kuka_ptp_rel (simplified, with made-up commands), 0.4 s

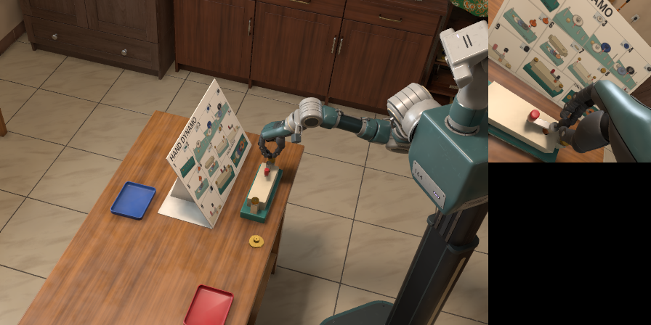R joints -31 22 43 126 25 -75 21, 290 -475 152, 0 -1 -100, 77 -64 1, 9, tips 15 34 124, 24 59 126, 6 57 125, -10 43 56, -22 42 51. Torso joints 805. Base. Camera 983 747 1481, -31 -64 -70, -92 39 6

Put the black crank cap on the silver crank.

PTP_REL {A1 -0.26, A2 -1.26, A3 -1.02, A4 -0.87, A5 -1.85, A6 2.55, A7 -0.44}
GRIP(0.0)
